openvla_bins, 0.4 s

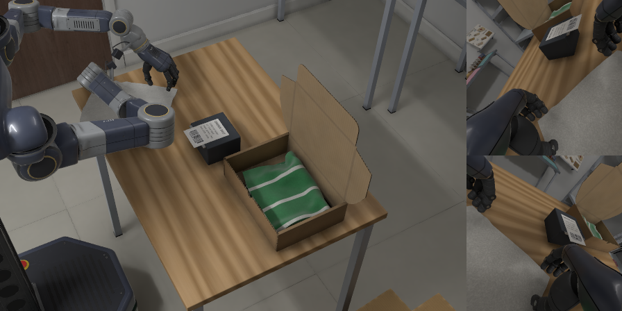R -275 -84 1854, -1 66 75, 100 4 -2, 47, tips 15 16 124, 21 78 125, 4 78 125, -12 79 122, -28 81 109. L -239 -231 1986, 0 66 75, -95 -24 20, 49, tips 15 -15 124, 21 -79 126, 4 -78 125, -13 -79 121, -27 -81 109. Base. Camera 1380, 0 -66 -75

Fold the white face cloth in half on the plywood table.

81 121 135 128 127 127 125 128 128 128 128 128 128 128 128 128 128 128 128 128 128 128 81 123 134 128 128 128 129 128 128 128 128 128 128 128 128 128 128 128 128 128 128 128 128 128 128
